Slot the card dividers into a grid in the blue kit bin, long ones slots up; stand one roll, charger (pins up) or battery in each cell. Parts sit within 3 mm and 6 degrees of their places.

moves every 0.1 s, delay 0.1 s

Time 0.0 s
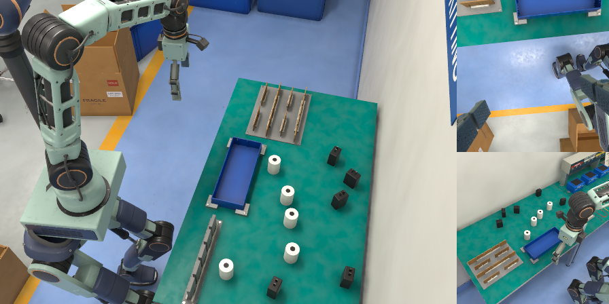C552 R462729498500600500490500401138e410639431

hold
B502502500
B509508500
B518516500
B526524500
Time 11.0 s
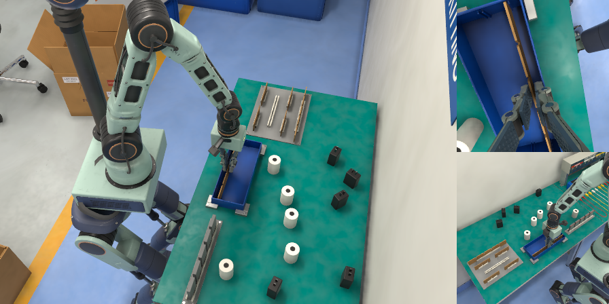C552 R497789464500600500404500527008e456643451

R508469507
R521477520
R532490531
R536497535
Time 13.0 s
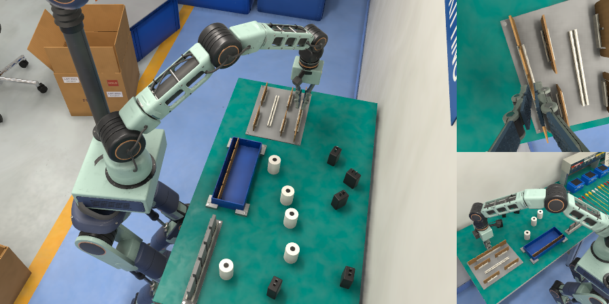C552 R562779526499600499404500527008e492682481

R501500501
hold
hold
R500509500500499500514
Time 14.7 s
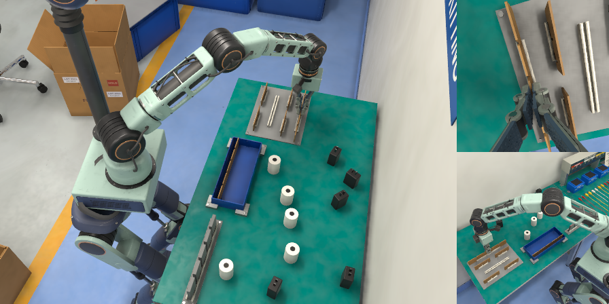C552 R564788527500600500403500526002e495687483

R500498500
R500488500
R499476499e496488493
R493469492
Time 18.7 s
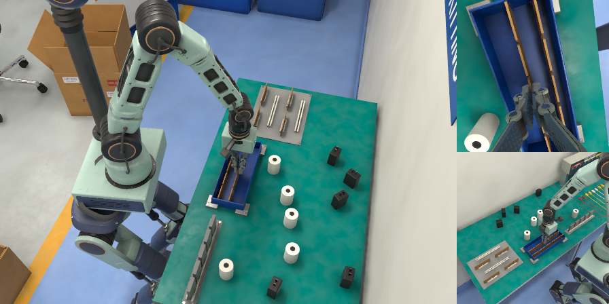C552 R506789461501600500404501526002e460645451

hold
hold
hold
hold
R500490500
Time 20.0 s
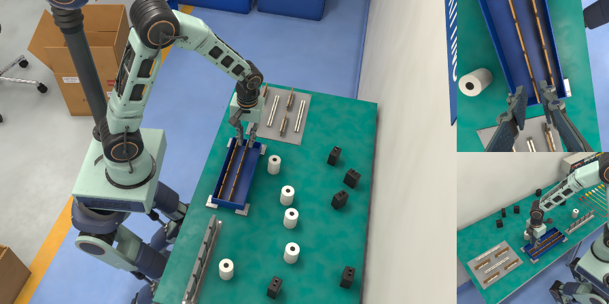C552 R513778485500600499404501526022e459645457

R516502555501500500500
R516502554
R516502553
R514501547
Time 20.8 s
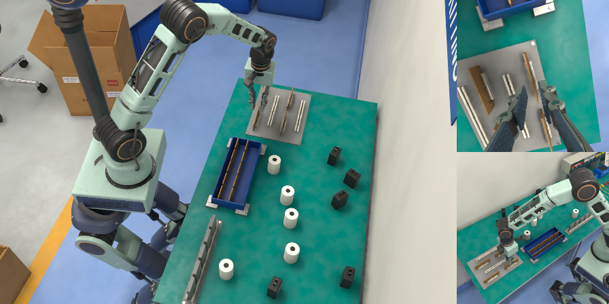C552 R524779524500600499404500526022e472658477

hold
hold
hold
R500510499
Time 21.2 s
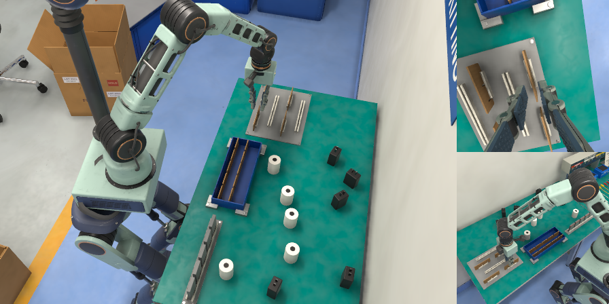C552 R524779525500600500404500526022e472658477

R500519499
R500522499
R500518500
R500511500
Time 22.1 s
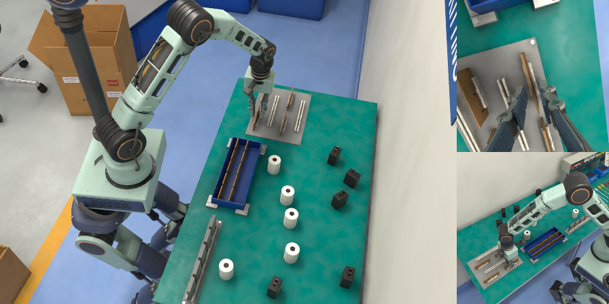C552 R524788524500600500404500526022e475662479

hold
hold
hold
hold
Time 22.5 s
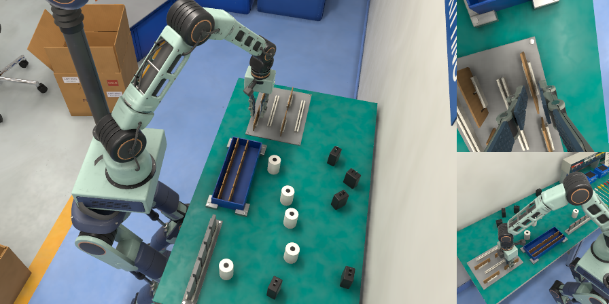C552 R524788524500600500404500526022e475662479

hold
hold
hold
hold
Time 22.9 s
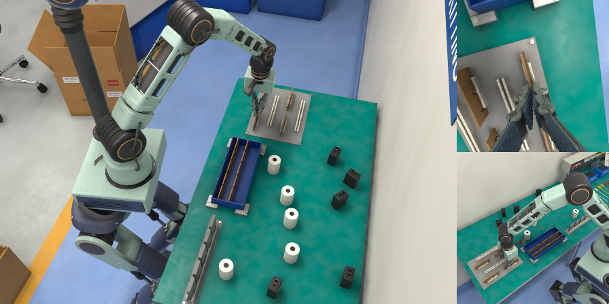C552 R524788524500600500404500526002e475662479

R500498500
R500488500
R499477498
R496475489500496500500
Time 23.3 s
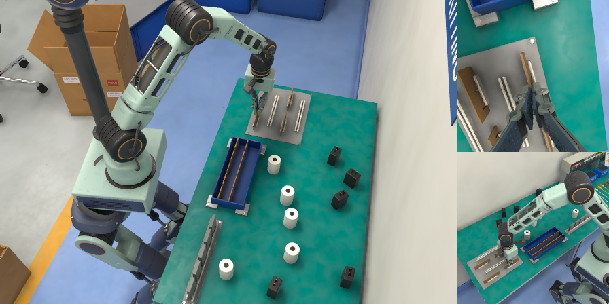C552 R524785524500600500404500526002e474661479

R493480478500491500500e490483477
R490488471500486500500
R489494468500482500500
R489498468500481501500
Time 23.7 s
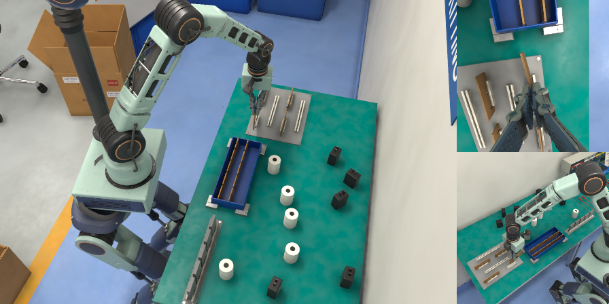C552 R520778515501600501401501511002e469654470

R490499468499481501500
R490499468499481500500
R489500467499481500500
R488500467500481501500
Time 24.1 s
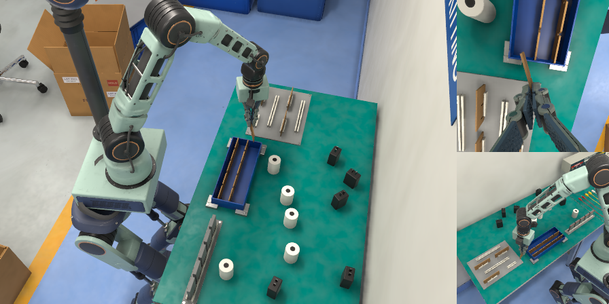C552 R516777501501600500402501482002e465649461

R489500467500480501500
R489500468500480500500
R489500469499481500500
R489500468499481500500
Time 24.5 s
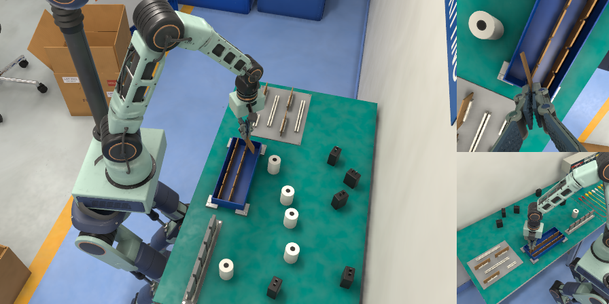C552 R511777487500600501411501454002e460645454

R489500467499481500500
R489500467500481500500
R489500468500481500500
R489500468499480501500
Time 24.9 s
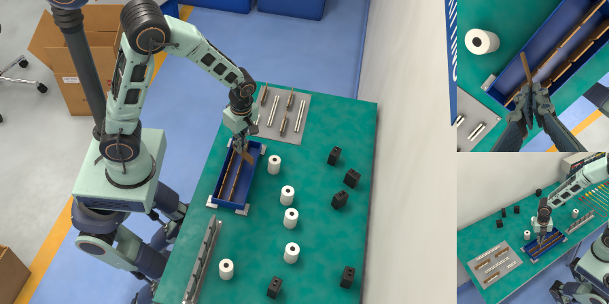C552 R506777472501600501428501431002e454642448

R489500467499480501500
R489500467499481500500
R489499467499481500500
R489500468499481500500
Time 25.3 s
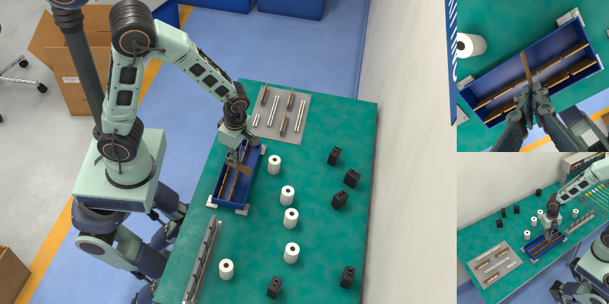C552 R501777458500600501451501413002e448640443

R490500469499482500500
R491500473499487500500
R493500479499492500500
R496500488
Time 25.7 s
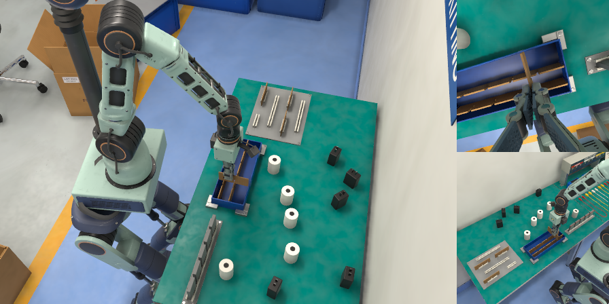C552 R497777446500600500472500404002e443639441

hold
hold
hold
R500505500
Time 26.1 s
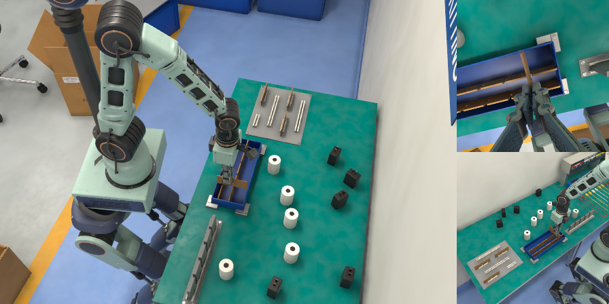C552 R497777444500600500474500404002e442639441

R500510500501500500500
R500513500
R500514500
R500516501
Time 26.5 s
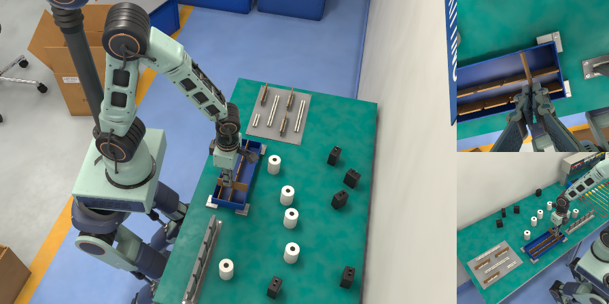C552 R497781444500600501474500404002e445640440

R500517501
R500515500
R499511500
hold
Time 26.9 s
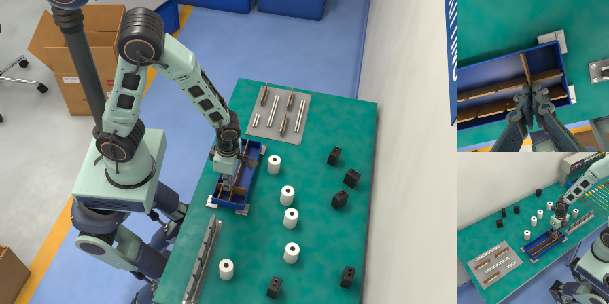C552 R497788444500600500474500404002e453642438

R500501500
hold
hold
R500502500500500500516
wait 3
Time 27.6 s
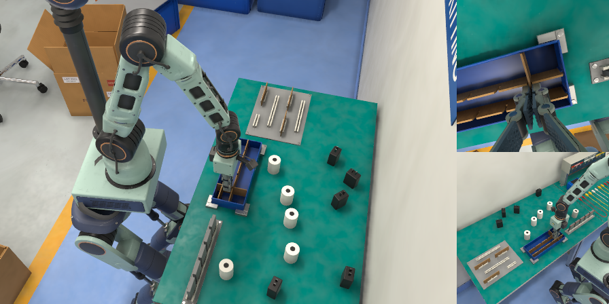C552 R497789444500600501473501404002e454642438

hold
hold
R500499500
hold
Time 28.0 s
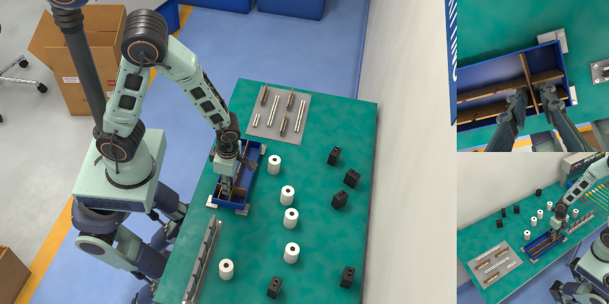C552 R497789444500600501473500404022e455643438

R500490500
R500474500
R505469506500503500500
R513479518500509500500
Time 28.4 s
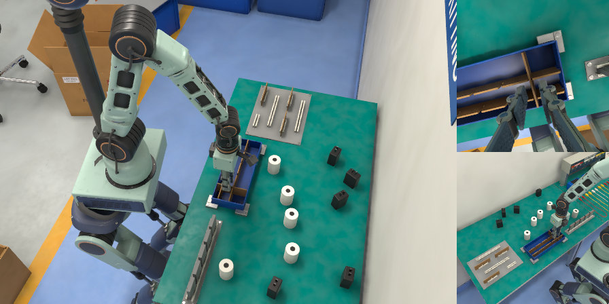C552 R497782444500600500473501404022e449641439

R520490527500515500500
R520497529500518501500
R520500529500519500500
R521501530500519500500
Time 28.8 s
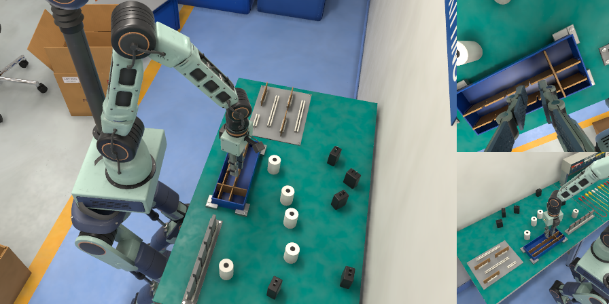C552 R505778455500600500452500412022e449641442

R521501530501519500500
R520501530501519500500
R520501530501519500500
R521501530500519499500
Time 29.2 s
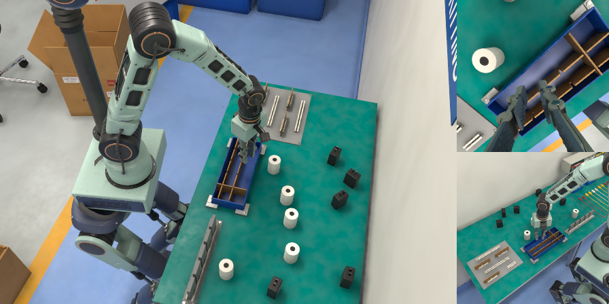C552 R513778468500600500429499429022e457644446

R521501529500519499500e518509510
R520500529501519500500
R520500529501519500500
R520501530500518499500
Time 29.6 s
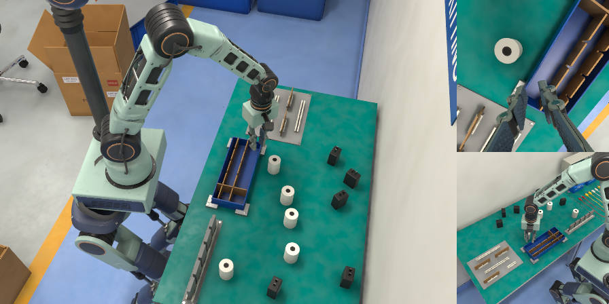C552 R522778481499600500412499452022e466648451

R521501530500519499500
R521501529501519500500
R520501528501519500500
R520501529500519499500
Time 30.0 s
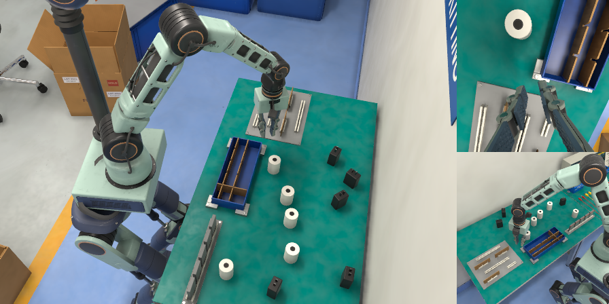C552 R531779494499600500402499479022e473653459

R521501530500518499500
R521501529500518500500
R520501529500519500500
R520501529500519499500
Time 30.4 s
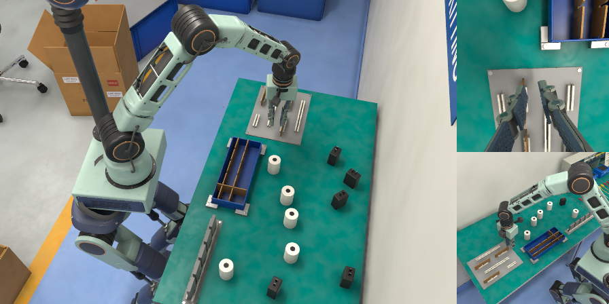C552 R540779507499600500400499508022e478659468

R518501526501515499500
R515501521501509499500
R510500513500504499500
R504500506
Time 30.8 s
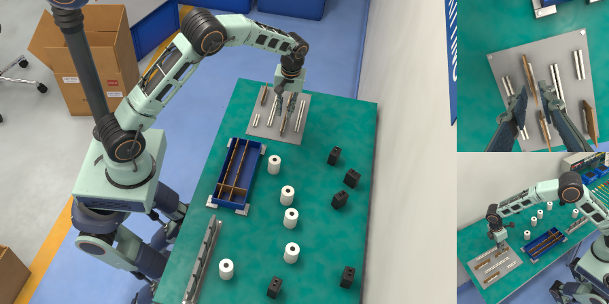C552 R547779517500600500403500526022e483667476

hold
R500500500
hold
hold
R499509500
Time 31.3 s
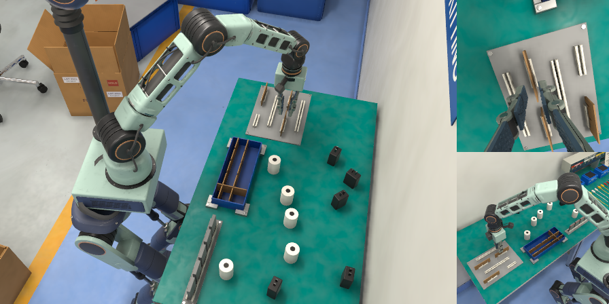C552 R548779518500600500404500527022e483668477

R499518500
R500523500
R501519500501499500500
R500511500
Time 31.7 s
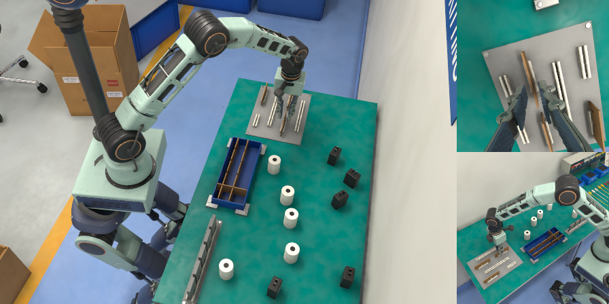C552 R548786518500600500404500527022e485670478

R500503500500500500500
hold
hold
R500500500500500500478
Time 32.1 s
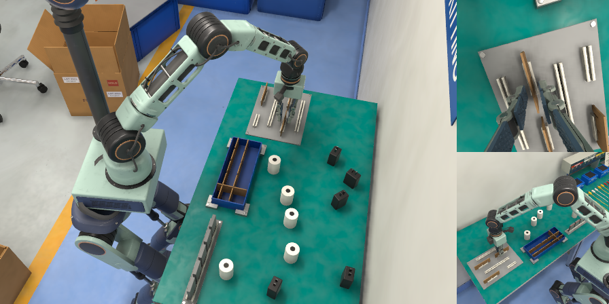C552 R548788518500600500403500526022e486671478

hold
hold
hold
hold
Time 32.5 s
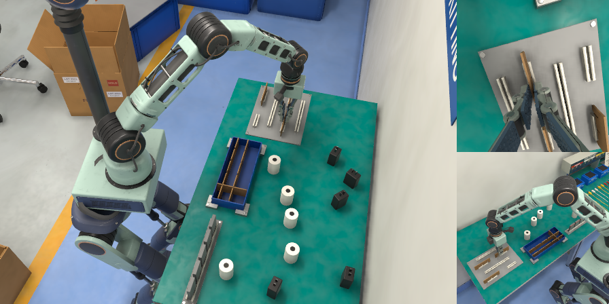C552 R548788518500600500403500526007e486671478

hold
R500498500
R500488500
R499477499
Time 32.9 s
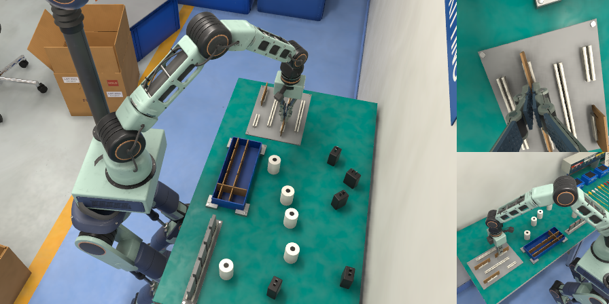C552 R548788518500600500403500526002e486671478

R494469493500499500500
R490468487500497500500e486478483
R486475482500491500500
R484486478500485501500
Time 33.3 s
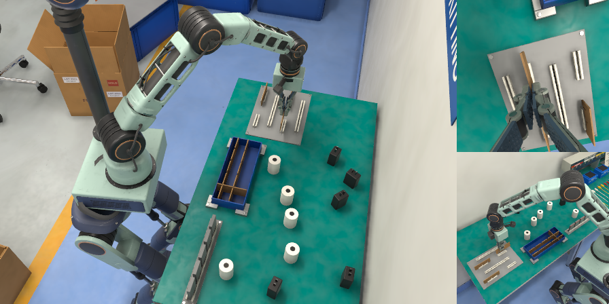C552 R546776515501600501403501524002e481664474

R482494478500482501500
R482496477499481501500
R482498477499481500500
R482499477500481500500
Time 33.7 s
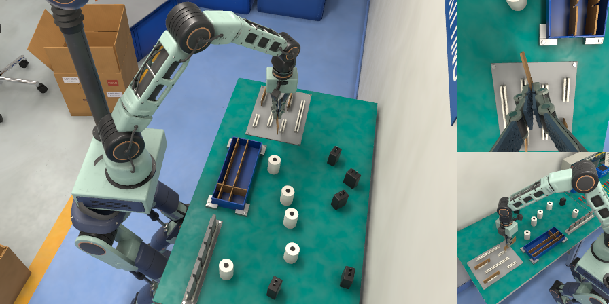C552 R538772506500600501400500499002e475656466

R481500477500482501500
R481500476500482501500
R482500476499482500500
R482500477499482500500
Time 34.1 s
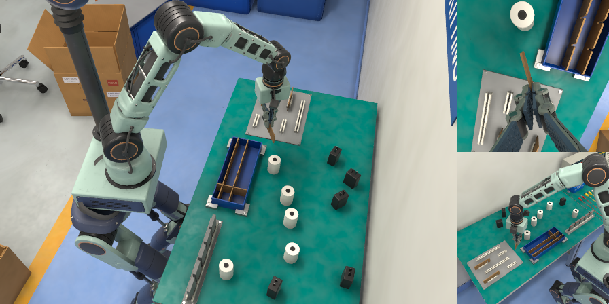C552 R531772497500600501403500475002e469651458

R482500477500482501500
R482500477500482501500
R482500477500481500500
R482500477499481500500
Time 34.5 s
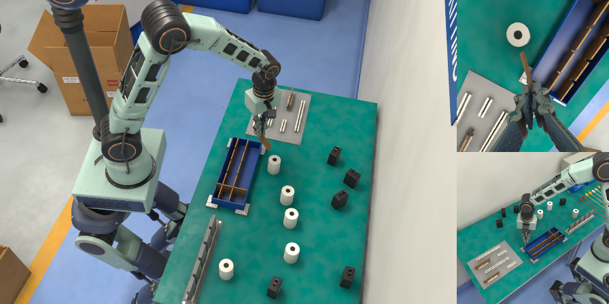C552 R522772485500600501416501447002e463646453

R482500476499482500500
R481501476500482501500
R481502477500482501500
R482502477499482500500
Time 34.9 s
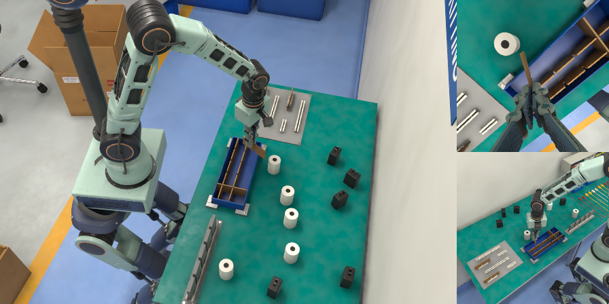C552 R514772475500600501434501425002e456643448

R482503477499481500500
R482505477500481500500
R483506478500482501500
R484506478500484500500
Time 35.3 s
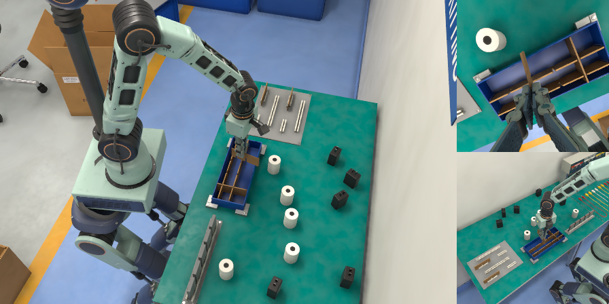C552 R506774465500600501457501410002e449641445

R486507481499489500500
R489506486499494500500
R494504493
R498501497
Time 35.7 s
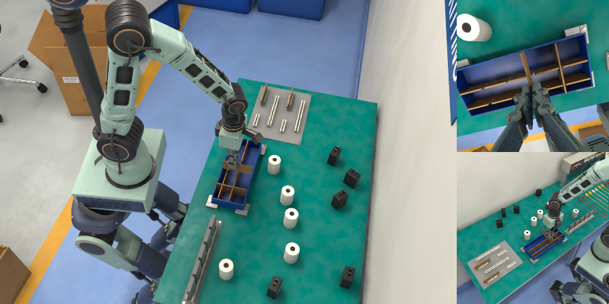C552 R500777457500600500474500404002e445640443

hold
hold
R500505500
R500510500
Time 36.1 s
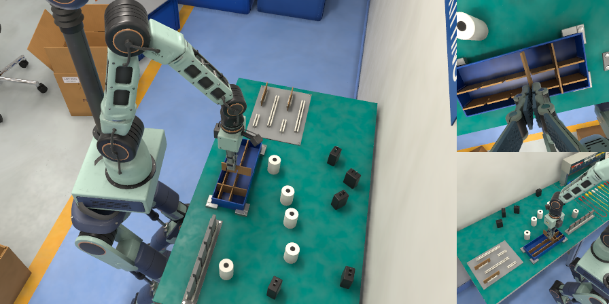C552 R500777456500600500474500404002e445640443

R500513500
R500514500
R499516500
R500517500
